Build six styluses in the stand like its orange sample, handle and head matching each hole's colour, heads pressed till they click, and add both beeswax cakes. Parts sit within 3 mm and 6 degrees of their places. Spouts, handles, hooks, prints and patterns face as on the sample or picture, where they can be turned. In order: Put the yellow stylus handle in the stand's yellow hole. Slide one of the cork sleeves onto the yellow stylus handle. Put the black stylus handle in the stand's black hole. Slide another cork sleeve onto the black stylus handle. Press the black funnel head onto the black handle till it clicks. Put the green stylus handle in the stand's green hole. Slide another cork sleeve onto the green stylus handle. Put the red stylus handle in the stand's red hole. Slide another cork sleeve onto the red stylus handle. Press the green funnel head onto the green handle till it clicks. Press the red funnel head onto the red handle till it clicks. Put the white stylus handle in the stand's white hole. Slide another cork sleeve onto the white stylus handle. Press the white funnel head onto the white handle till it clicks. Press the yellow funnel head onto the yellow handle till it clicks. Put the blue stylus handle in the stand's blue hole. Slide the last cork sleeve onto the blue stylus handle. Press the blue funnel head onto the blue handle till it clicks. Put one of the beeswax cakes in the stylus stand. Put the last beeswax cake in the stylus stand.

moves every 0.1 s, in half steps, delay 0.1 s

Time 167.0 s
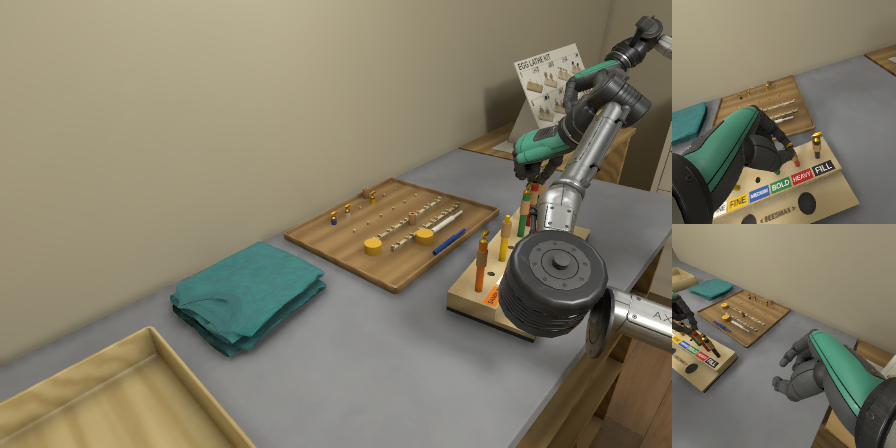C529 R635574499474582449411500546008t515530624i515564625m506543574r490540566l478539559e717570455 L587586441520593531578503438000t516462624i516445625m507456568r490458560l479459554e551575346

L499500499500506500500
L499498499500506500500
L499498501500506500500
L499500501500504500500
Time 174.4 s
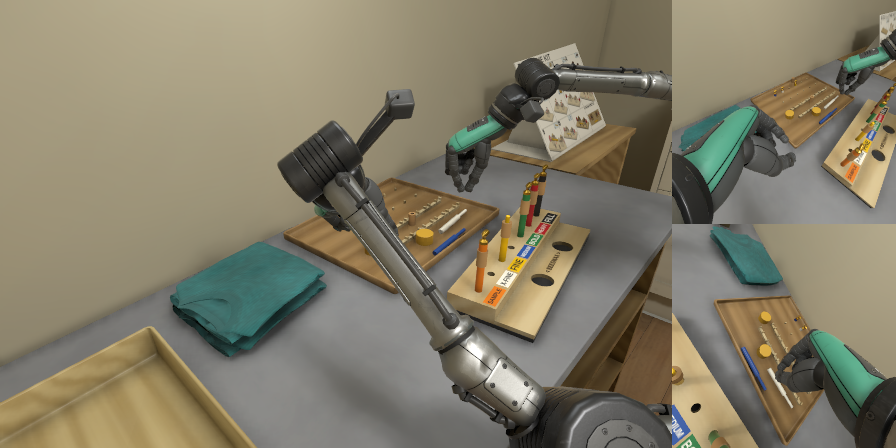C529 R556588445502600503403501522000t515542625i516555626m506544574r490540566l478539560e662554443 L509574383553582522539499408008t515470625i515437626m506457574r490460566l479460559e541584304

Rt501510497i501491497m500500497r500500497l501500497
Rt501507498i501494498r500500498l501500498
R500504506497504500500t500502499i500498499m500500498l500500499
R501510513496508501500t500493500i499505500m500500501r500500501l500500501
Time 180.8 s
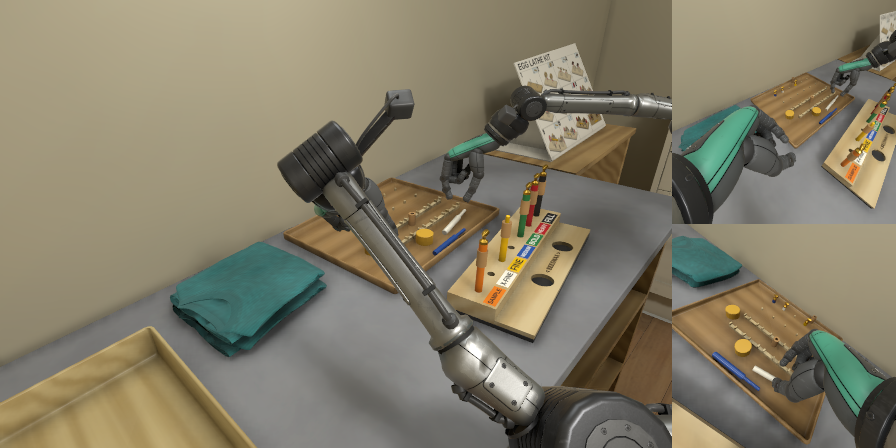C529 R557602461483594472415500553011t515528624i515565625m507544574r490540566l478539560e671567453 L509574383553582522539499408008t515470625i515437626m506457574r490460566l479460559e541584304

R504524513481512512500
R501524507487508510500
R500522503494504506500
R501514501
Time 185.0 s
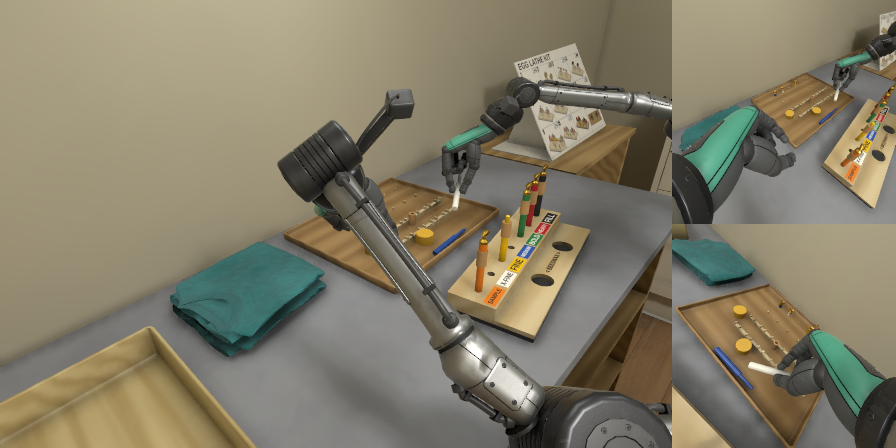C529 R556595462492598479407500535000t515535625i516556626m507544568r490541560l479540554e665564449 L509574383553582522539499408008t515470625i515437626m506457574r490460566l479460559e541584304

R501452466526474492500
R501458458526474495500
R502466451527474496500
R501472446526474498500
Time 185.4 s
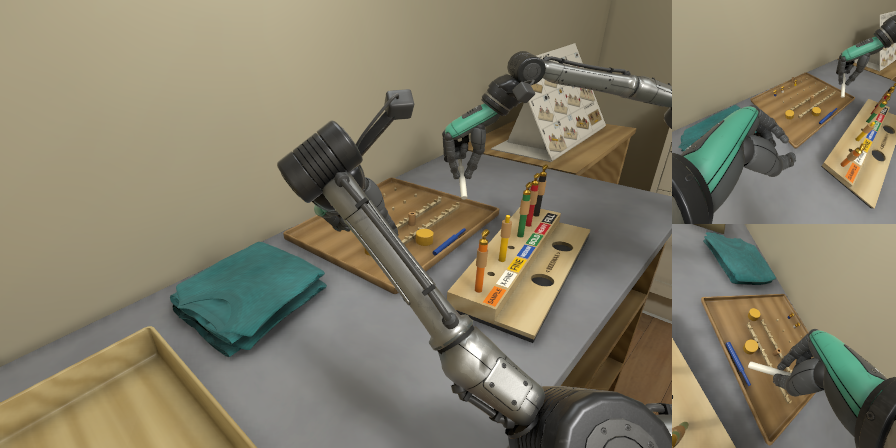C529 R557585456501600497401501517000t515535625i516556626m507544568r490541560l479540554e661558445 L509574383553582522539499408008t515470625i515437626m506457574r490460566l479460559e541584304

R501480443526474498500e503472486
R502484442526474498500
R504486441525474500500
R504488441525474503500
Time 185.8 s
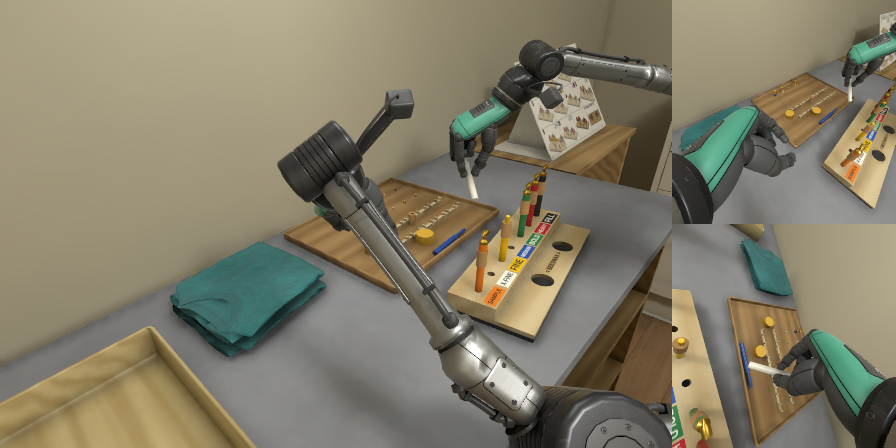C529 R557580443501598520400502495000t515535625i516556626m507544568r490541560l479540554e662552442 L509574383553582522539499408008t515470625i515437626m506457574r490460566l479460559e541584304

R504488441525474503500
R505488439524474505500
R505488439525472506500e510478490
R505488442524474508500
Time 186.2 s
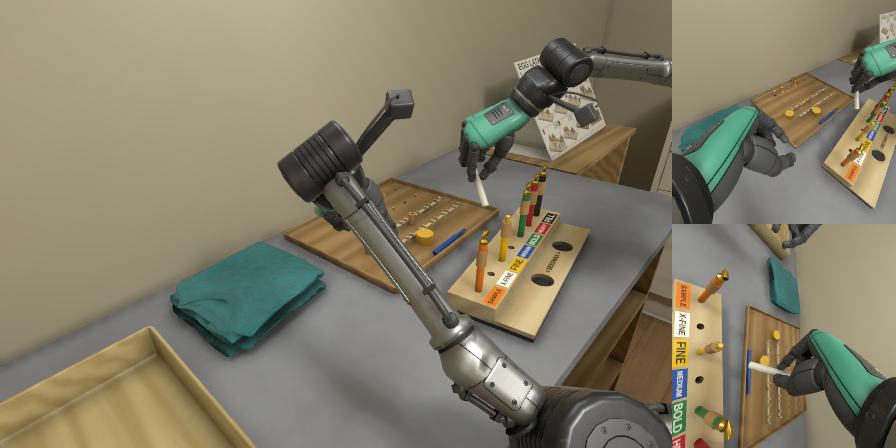C529 R557577431492592538403501475000t515535625i516556626m507544568r490541560l479540554e664548440 L509574383553582522539499408008t515470625i515437626m506457574r490460566l479460559e541584304

R505488442524474508500
R505488442522474509500
R505492442524474510500
R505496442522474512500
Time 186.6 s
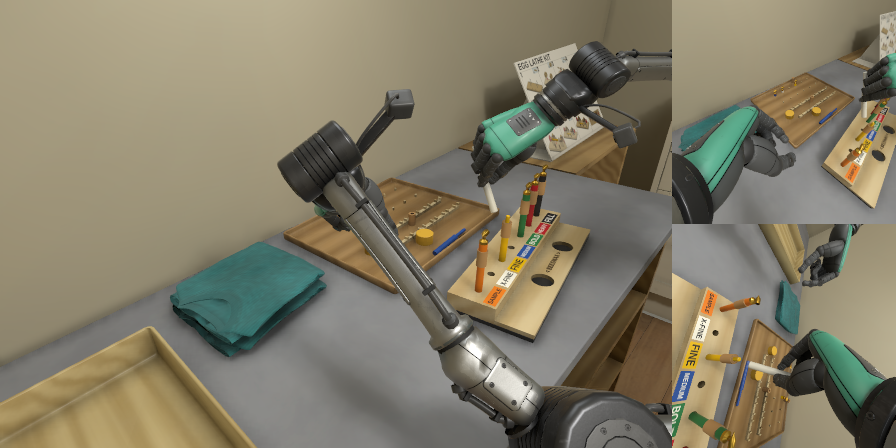C529 R558575420479584550409502459000t515535625i516556626m507544568r490541560l479540554e666545439 L509574383553582522539499408008t515470625i515437626m506457574r490460566l479460559e541584304

R505502442521474513500
R507512446521474513500e511490497
R508526453521474516500
R505540462521474516500
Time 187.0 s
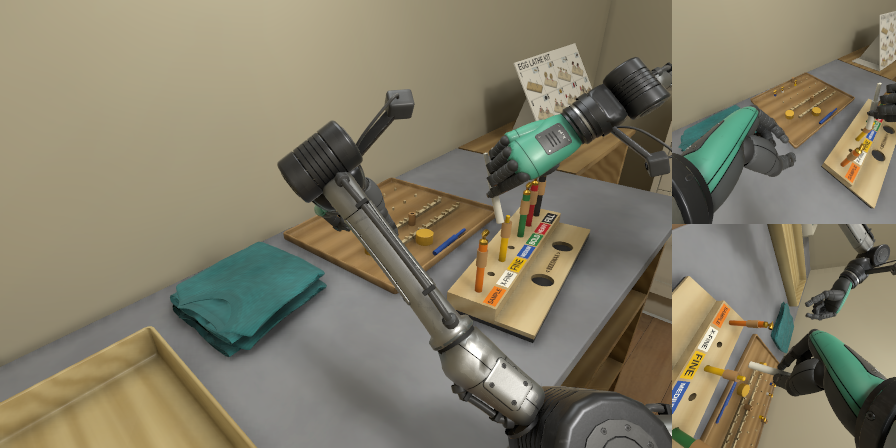C529 R558575408461572558418502443000t515535625i516556626m507544568r490541560l479540554e667543438 L509574383553582522539499408008t515470625i515437626m506457574r490460566l479460559e541584304

R506550475518474516500
R506554483517474517500
R506552492515476516500
R504548496512480513500e508526523
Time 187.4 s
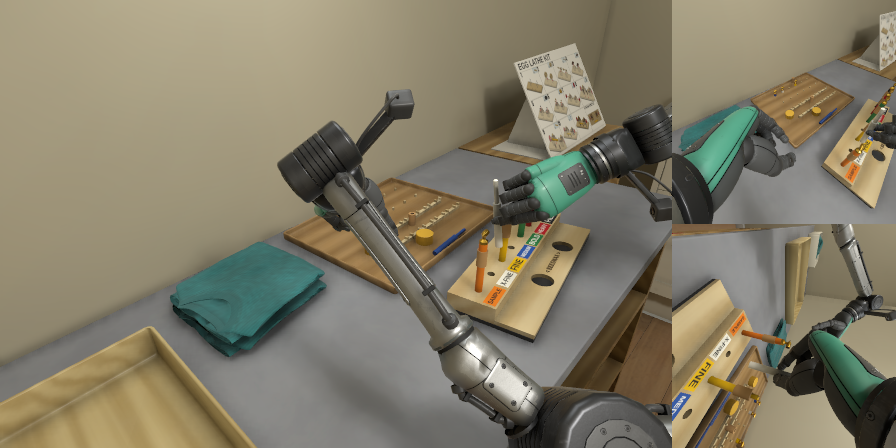C529 R558586402440555557432502427000t515535625i516556626m507544568r490541560l479540554e670548443 L509574383553582522539499408008t515470625i515437626m506457574r490460566l479460559e541584304

R503542500510486510500
R503532500504492507500
R501520501
R500506500501498501500
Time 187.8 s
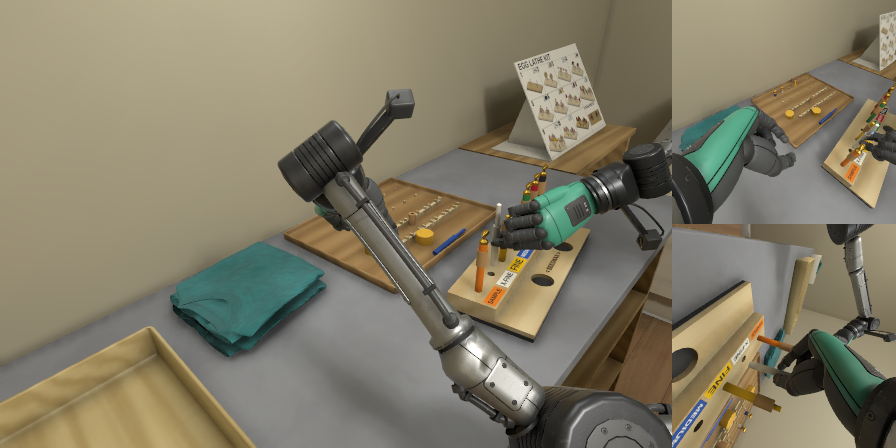C529 R559594401431548554439502421000t515535625i516556626m507544568r490541560l479540554e670553447 L509574383553582522539499408008t515470625i515437626m506457574r490460566l479460559e541584304

hold
hold
R500500500496502501500
R500502500491502503500
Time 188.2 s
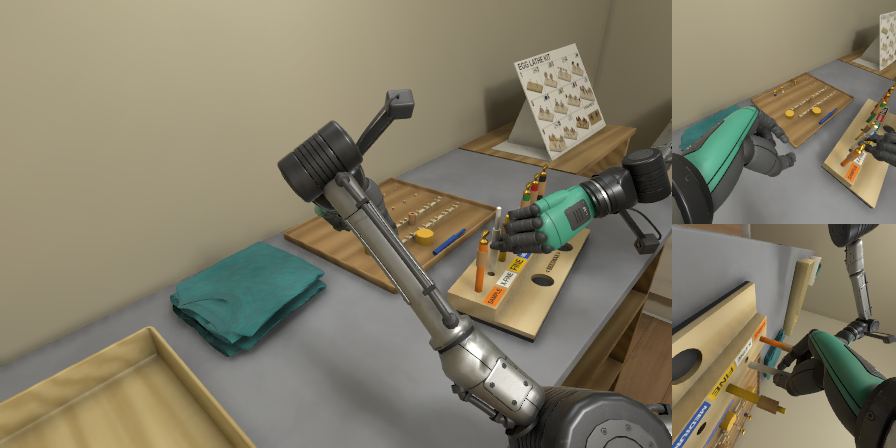C529 R559594401431547554439502420000t515535625i516556626m507544568r490541560l479540554e670553447 L509574383553582522539499408008t515470625i515437626m506457574r490460566l479460559e541584304

R500506497491500503500
R500506497494500503500
R501508499
R500508500
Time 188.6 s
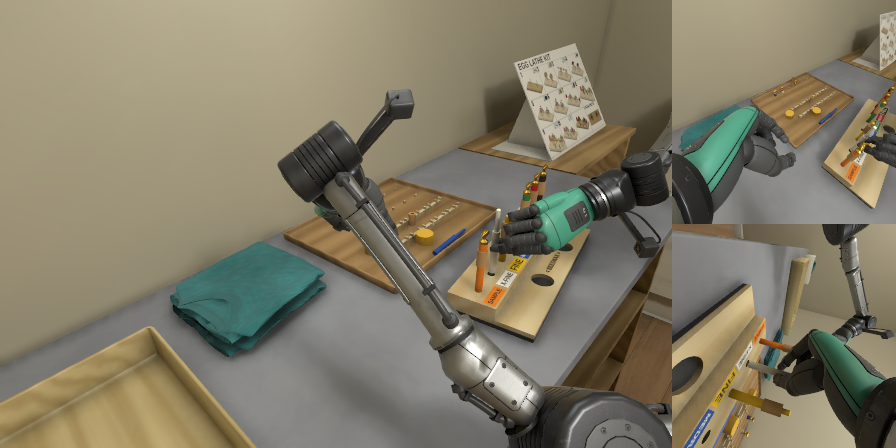C529 R558596401430549552439497421000t515535625i516556626m507544568r490541560l479540554e670557448 L509574383553582522539499408008t515470625i515437626m506457574r490460566l479460559e541584304

R500506500
R500504500
hold
hold
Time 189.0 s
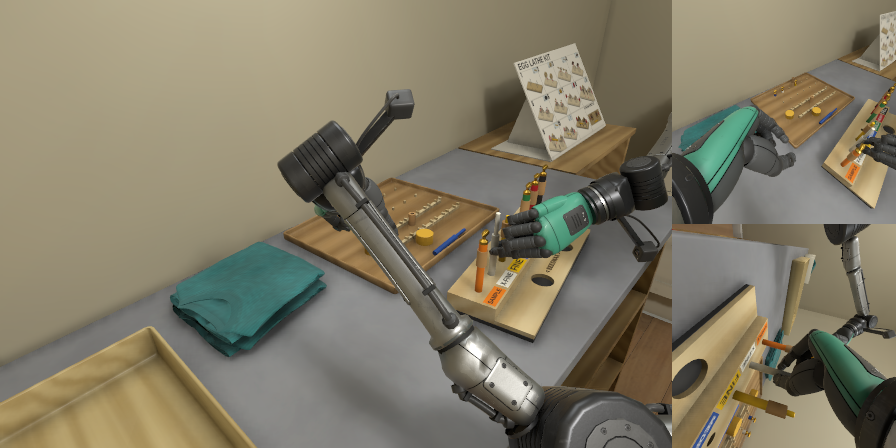C529 R558597401430549552439497421000t515535625i516556626m507544568r490541560l479540554e670557449 L509574383553582522539499408008t515470625i515437626m506457574r490460566l479460559e541584304

hold
R501504499
R501510499
R500516500
R500520500
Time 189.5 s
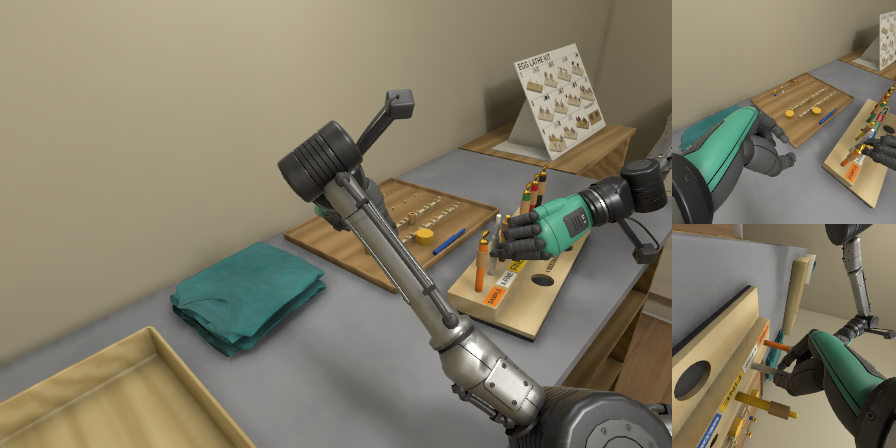C529 R558599401430549552439497421000t515535625i516556626m507544568r490541560l479540554e669559449 L509574383553582522539499408008t515470625i515437626m506457574r490460566l479460559e541584304

R503522500
R503520500
R500514500
R500510500
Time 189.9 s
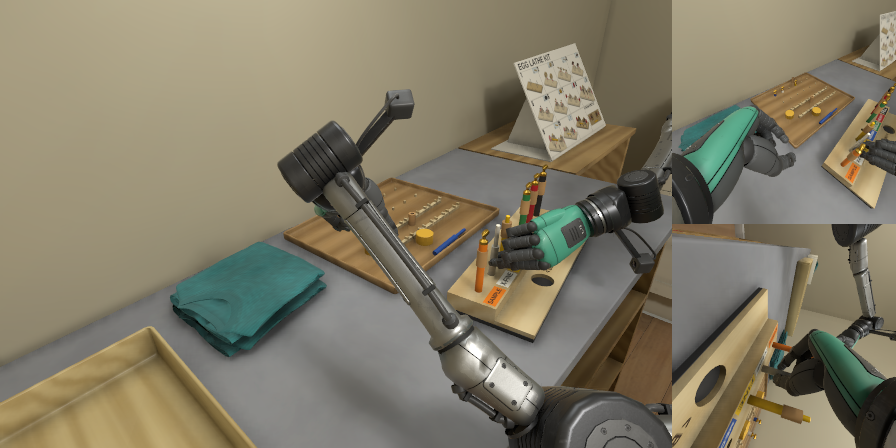C529 R558603401430549552439497421000t516535625i516556626m507544568r490541560l479540554e668562450 L509574383553582522539499408008t515470625i515437626m506457574r490460566l479460559e541584304

hold
hold
hold
hold
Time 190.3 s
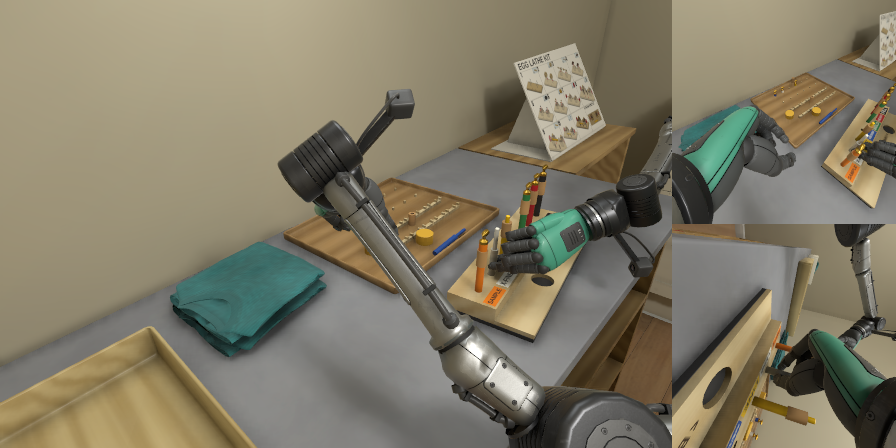C529 R558604401430549552439497421000t515535625i516556626m507544568r490541560l479540554e668563450 L509574383553582522539499408008t515470625i515437626m506457574r490460566l479460559e541584304

Le502488490
Le505478479
Le505474479
Le505476482
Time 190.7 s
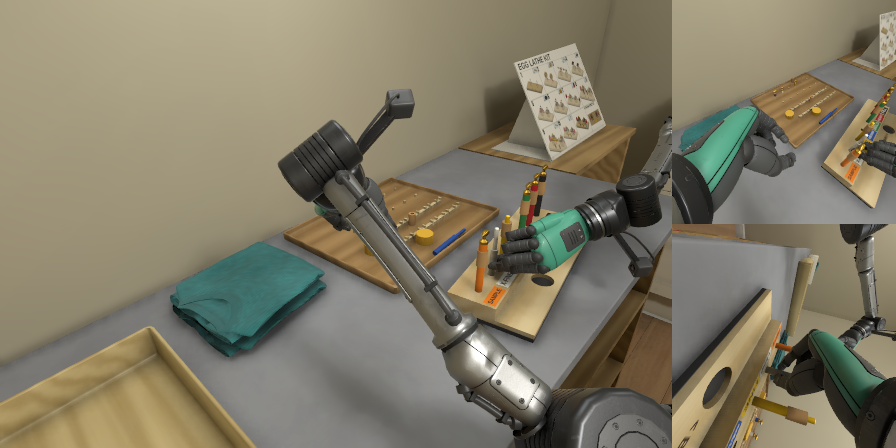C529 R559604401430549552439497421000t515535625i516556626m507544568r490541560l479540554e668563450 L509574383553582522539499408008t515470625i515437626m506457574r490460566l479460559e542581301

Le505476485
Le506476483
Le507474482
Le504476487
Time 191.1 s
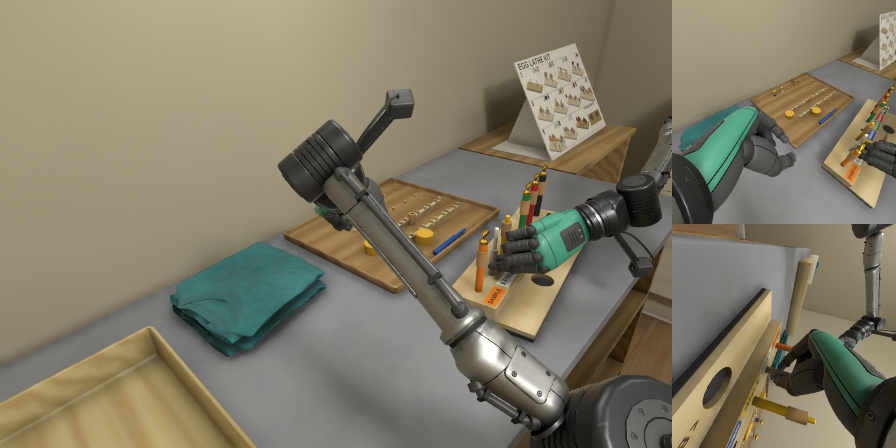C529 R558604401430549552439497421000t515535625i516556626m507544568r490541560l479540554e668562450 L509574383553582522539499408008t515470625i515437626m506457574r490460566l479460559e543577298

Re499500501 Le507476490
Re499500501 Le507474490
Le509478489
Le509476492
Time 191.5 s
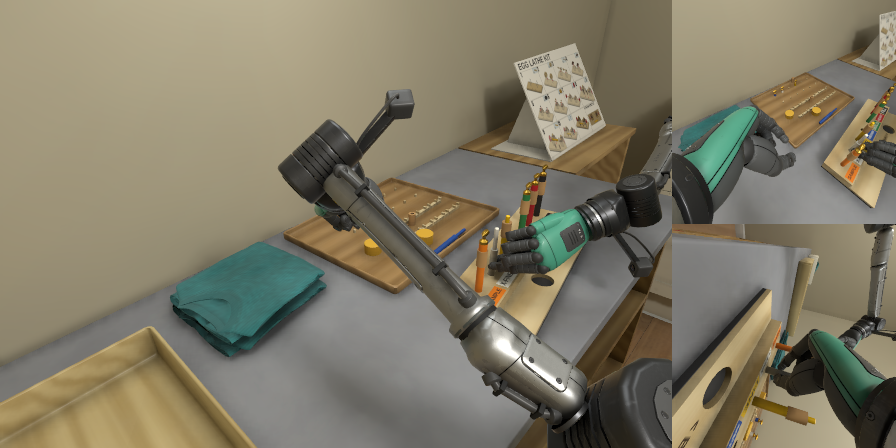C529 R558604401430549552439497421000t515535625i516556626m507544568r490541560l479540554e668562450 L509574383553582522539500408008t515470625i515437626m506457574r490460566l479460559e545570295

hold
Le504492496
hold
hold
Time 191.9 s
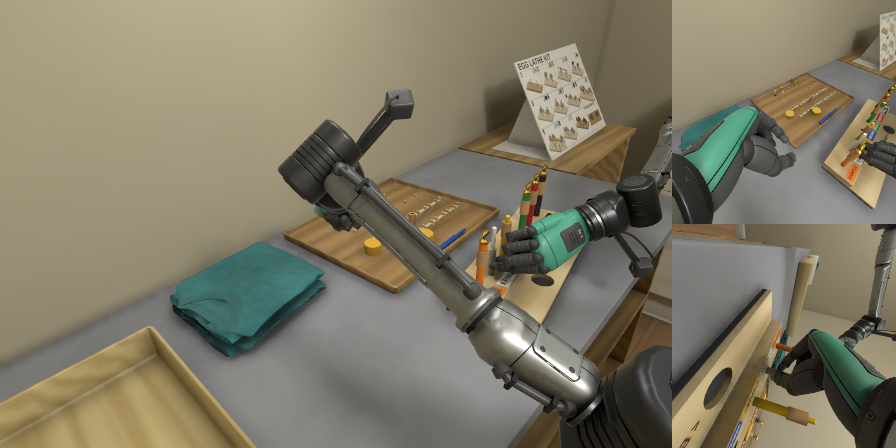C529 R559604401430549552439497421000t516537625i516554626m507544568r490541560l479540554e668562450 L509574383553582522539500408008t515470625i515437626m506457574r490460566l479460559e546567294

hold
hold
Rt500502499i500498499 Lt500504500i500496500
R500498500t500501500i500499500
Rt500499500i500501500
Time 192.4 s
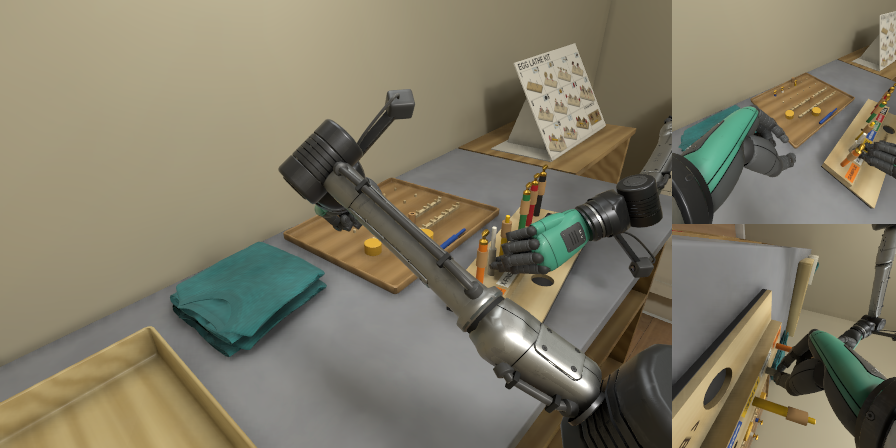C529 R559604401430549552439497421000t516537624i516554626m507544568r490541560l479540554e668562450 L509574383553582522539500408012t515472625i515434626m506457574r490460566l479460559e546567294

Rt500498500i500502500
Rt500497500i500502500
Rt500497500i500503500
Rt499492500i498510499m500500502r500500502l500500502
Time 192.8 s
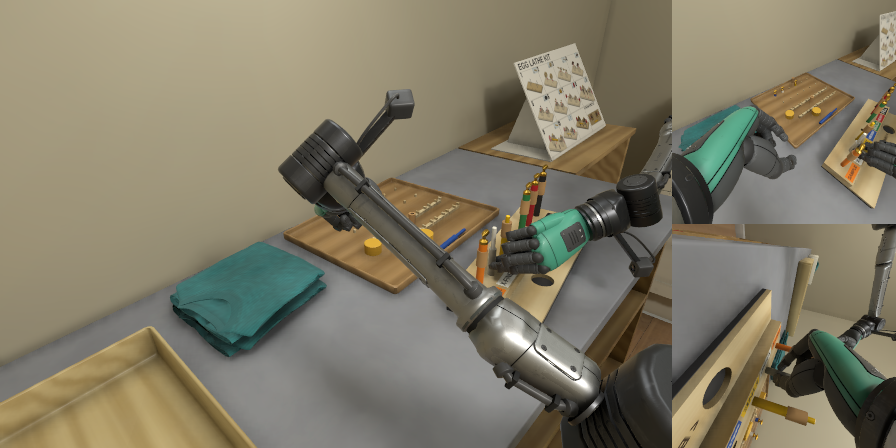C529 R559604401430549552439497421001t516534625i516556626m507544568r490541560l479540554e668562450 L509574383553582522539500408014t515474625i515433626m506457574r490460566l479460559e546567295

Rm500499503
Rt499496500i499507500m500500505l500500503
Rm500499503r500500502
Rm500500502r500500502
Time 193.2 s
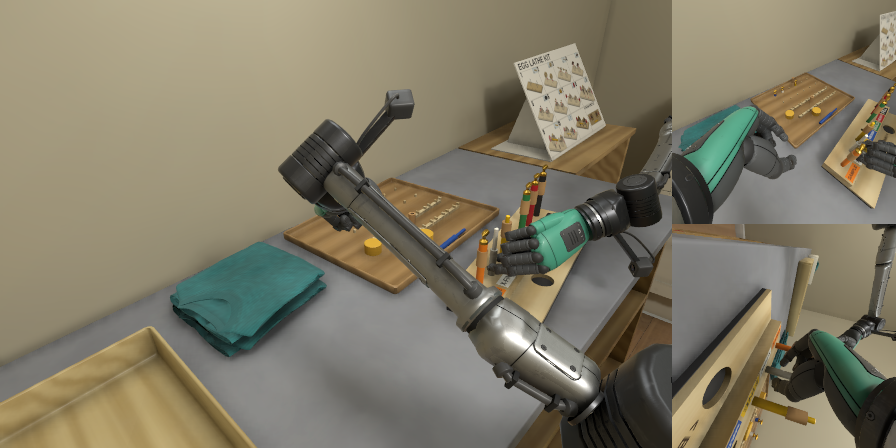C529 R558604401430549552439497421011t515528625i515565625m507543572r490541562l478540557e668562450 L509574383553582522539500408014t515474625i515433626m506457574r490460566l479460559e546567295

R503498497m499500502r500500502l500500501
Rr500500502 L503502506
Rr500500502 L508506520500500503500
R501498499 L513512537497498506500
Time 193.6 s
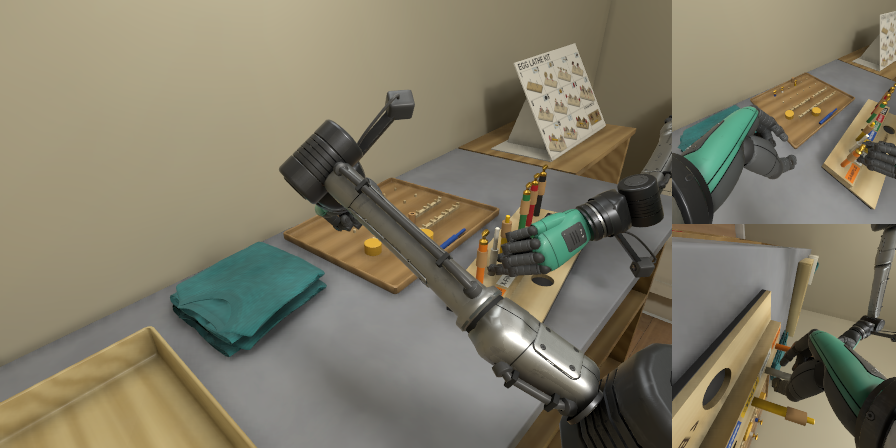C529 R559604401430549552439497421011t515528625i515565626m506543574r490541565l478540558e668562450 L509574384553582522539500408014t515474625i515433626m506457574r490460566l479460559e546567295

Rl501499501 L519518557494496511500
R507496496 L524522574493496515500e499484528
R514492492 L528526587493494518500e499480537
R517480489497504497500 L531530593493494518500e501480544
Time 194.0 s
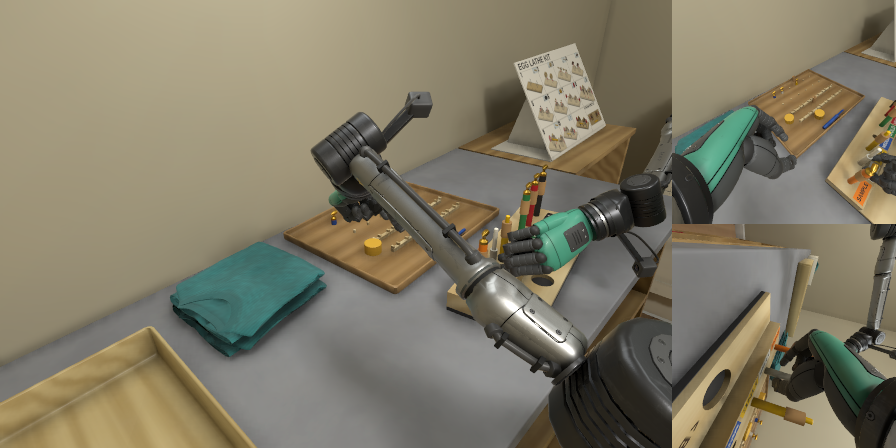C529 R560603400430549552439497421011t515528625i515565626m506543574r490541566l479539559e669562450 L514580400543588519542499409014t515474625i515433626m506457574r490460566l479460559e545565301

R517458486492510491500e506452480 L531532595493494518500
R513438488489514486500e509436472 L531532595491494520500
R504420493485518481500 L531532595491494520500
R504418507482522478500 L532534597491494520500
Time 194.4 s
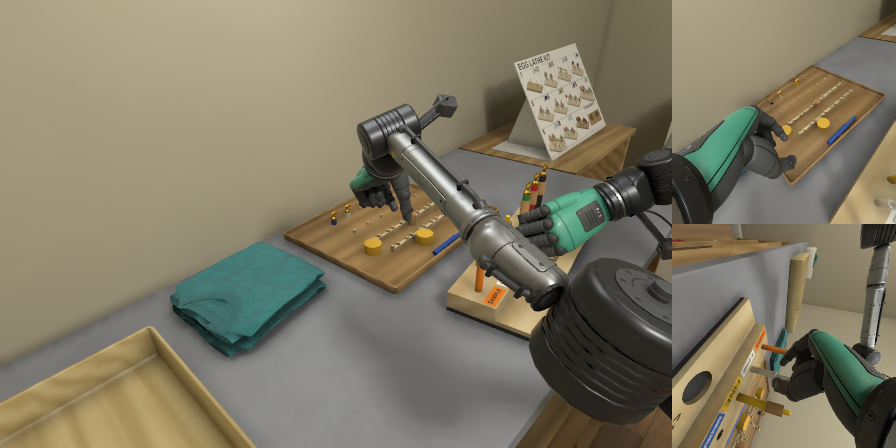C529 R563591397440559554431497428011t515528625i515565626m506543574r490541566l479539559e670550445 L520587420530594514545499411014t515474625i515433626m506457574r490460566l479460559e546560315

R511420523481524480500 L531532598491494520500
R525434537479522481500 L531532598491492520500e527480585
R536452552478522483500 L531532598491492520500e534484593
R543470564476522484500 L531532598491494520500e541494600
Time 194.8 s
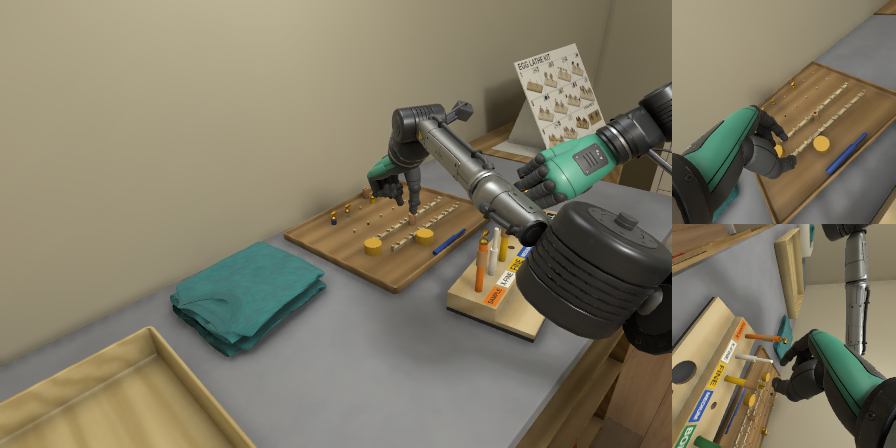C529 R568578405459575552419497441011t515529625i515565626m506543574r490541566l479539559e676545444 L526594441516598508550499413014t515474625i515433626m506457574r490460566l479460559e551557334

R545484570475524483500 L529534597491494520500e548506604
R544492572476524484500 L528532592491494517500e556514601
R544494572475524485500 L524528580493494515500e558520594
R545492570476524487500e542516518 L519522560494496511500e550522572
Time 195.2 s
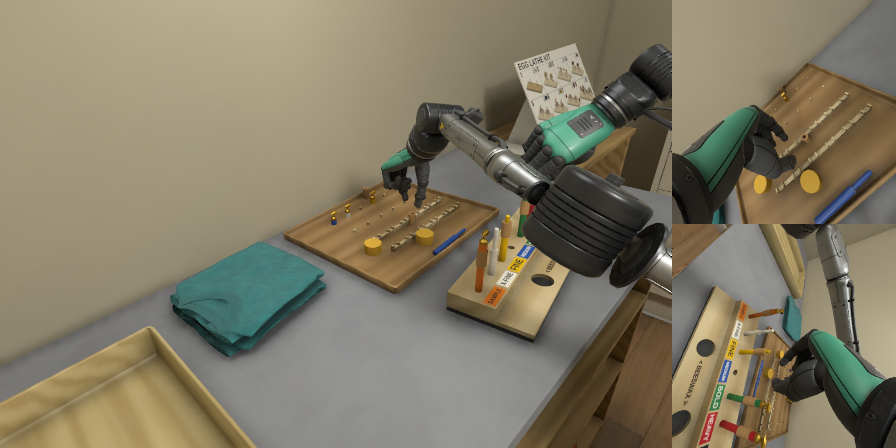C529 R578576418474586544411497454011t515529625i515565626m506543574r490541566l479539559e683548447 L531601459505600502552499415014t515474625i515433626m506457574r490460566l479460559e559559351

R547494569475522488500e544518516 L511528531497498506500
R544492572473522490500e544516514 L503520511500498503500
R545496570473524490500
R547496572475524491500
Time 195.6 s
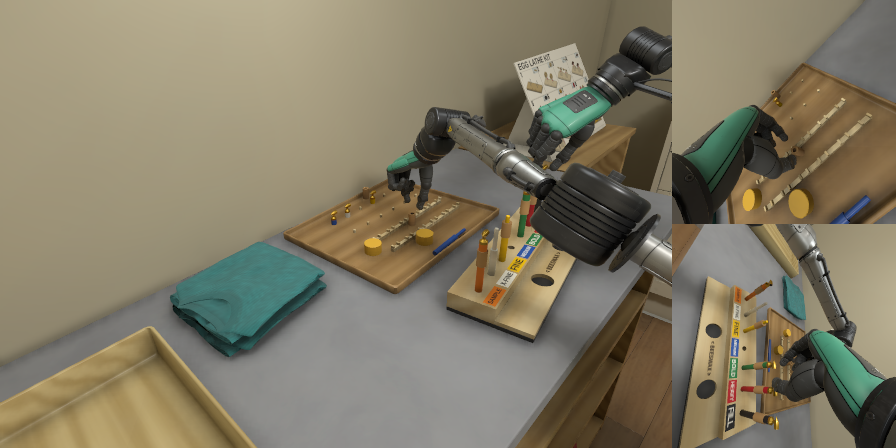C529 R589575435490596527404497473011t515528625i515565626m506543574r490541566l479539559e695553452 L533606465500600500554500416014t515474625i515433626m506457574r490460566l479460559e566563362

R547494572473522492500
R547494572473522492500
R547496572473524495500e538518505
R548496573472524497500e537516503
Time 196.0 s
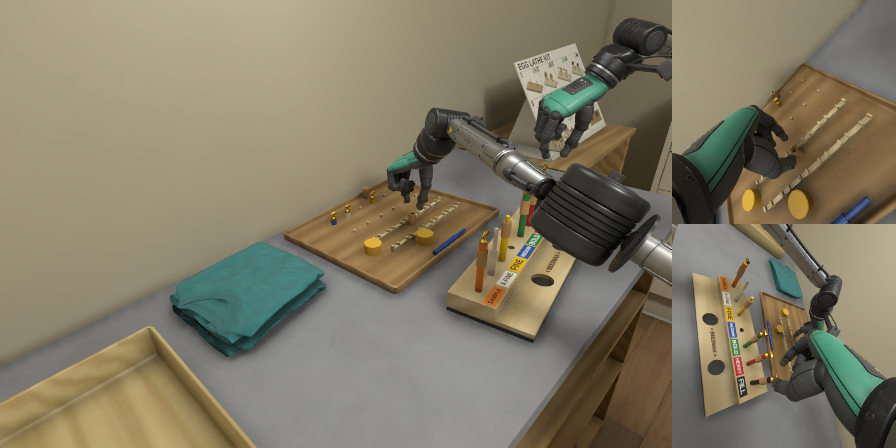C529 R600575450497600507400498491011t515528625i515565626m506543574r490541566l479539559e703558454 L533606465500600500554500416014t515474625i515433626m506457574r490460566l479460559e566562361

R548494573472524497500e535518502
R548496573473522498500e530518502
R547498572473522501500
R550498572473524501500
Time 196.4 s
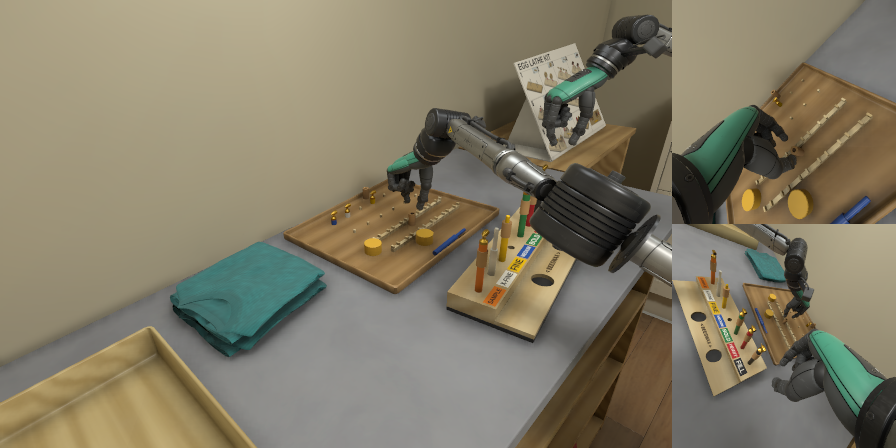C529 R610574465497599486400498508011t515529625i515565626m506543574r490541566l479539559e710562454 L533606465500600500554500416014t515474625i515433626m506457574r490460566l479460559e566562361

R550496572473524501500
R550496572473522504500
R551498570473522507500
R551500570473524507500e518510499
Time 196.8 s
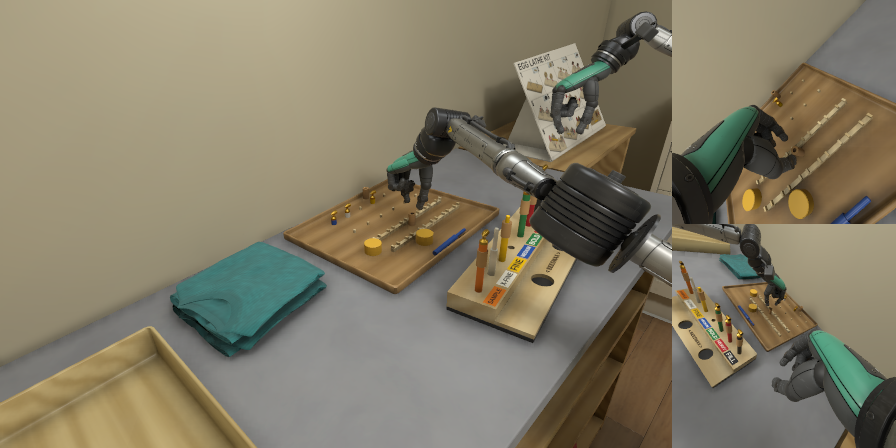C529 R621573480490594467403499526011t515529625i515565626m506543574r490541566l479539559e715567455 L533606465500600500554500416014t515474625i515433626m506457574r490460566l479460559e566562361

R551498570473524507500
R548496567477522508500
R543498559480518508500
R534500547484514507500
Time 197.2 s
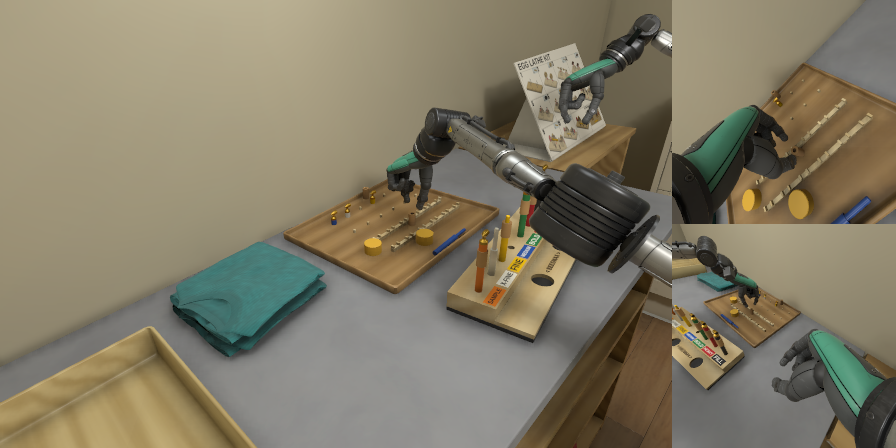C529 R631573493478585453409499541011t515529625i515565626m506543574r490541566l479539559e717569455 L533605465500600500554500416014t515474625i515433626m506457574r490460566l479460559e566562361

R526502536490512504500
R518502522494506503500
R508500509
R501500501
